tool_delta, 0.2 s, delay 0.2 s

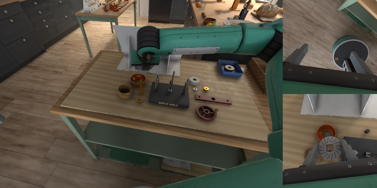R 11 346 507, -5 81 58, 100 1 9, 57. L -489 336 205, 0 100 0, 98 0 21, 110. Base. Camera 527, 0 72 69, 100 0 0

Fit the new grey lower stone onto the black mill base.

R494594459488499515490 L500500500500500500500 B500500500
